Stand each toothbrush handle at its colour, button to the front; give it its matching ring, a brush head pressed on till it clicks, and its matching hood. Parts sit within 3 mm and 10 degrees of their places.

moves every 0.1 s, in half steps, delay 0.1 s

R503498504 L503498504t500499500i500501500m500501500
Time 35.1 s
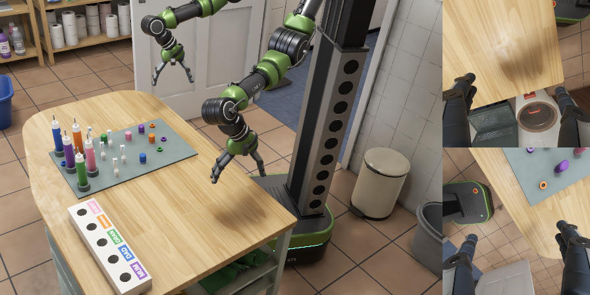C536 R462706635500600500402500479126t500425646i512574647m488574647e514623677 L523706495500600500598500521126t500575645i512426647m488426647e558631558

R499498502498500504500 L495492502499502502500t500491500i500509500m500509500
R492498498495500506500 L485482499498506504500t500488500i500512500m500512500
R483498498491500513500 L462462497496516504500t500489500i500511500m500511500
R476498499487500522500 L437442496492526507500t500489500i500511500m500511500
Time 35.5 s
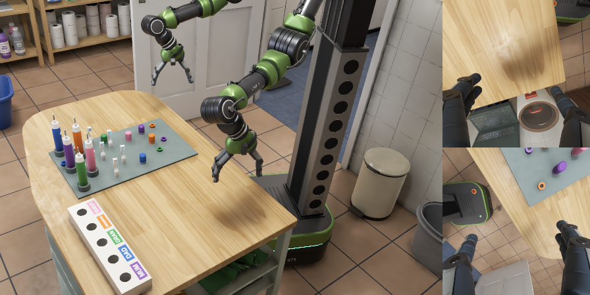C536 R460706635497600498402497480126t500425646i512574647m488574647e515624677 L521704494499600500598502517109t500564646i512438647m488438647e557631559

R476496508483500530500 L416422499491534509500t500489500i500511500m500511500
R479494516480500530500 L405410502490538511500t500489500i500511500m500511500
R487490527482500531500 L401402507490540511500t500489500i500511500m500511500
R493488537483500530500 L401400511488540510500t500489500i500511500m500511500
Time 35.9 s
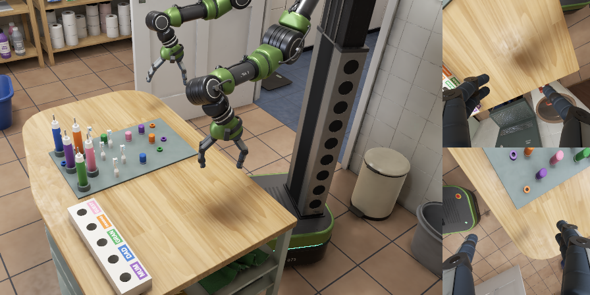C536 R456705637478597487405476481126t500425646i512574647m488574647e523633684 L503688494492600495599508493079t500549646i512453647m488453647e552629560

R504486546485500530500 L403398516488540510500t500489500i500511500m500511500
R514482558486500529500 L406398523488540510500t500489500i500511500m500511500
R531480573488502528500 L409394531488540510500t500489500i500512500m500512500
R546476587491502527500 L412394537488540510500i500507500m500507500
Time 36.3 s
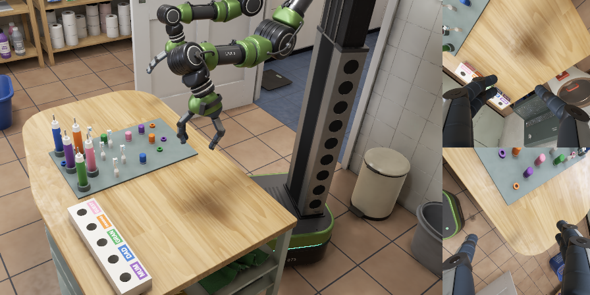C536 R457703645464591480409461483126t500425646i512574647m488574647e537643695 L489673496485599491595512473055t500537646i512464647m488464647e545626563

R564476601494502526500 L416392543487540509500t500489497i500509498m500509498
R577474605496502522500 L421390546488540507500t500496500i500504500m500504500
R588476606500502518500 L425390552486540506500t500489497i500509498m500509498
R594480602502502514500 L430390557486540506500t500478493i500517496m500517496
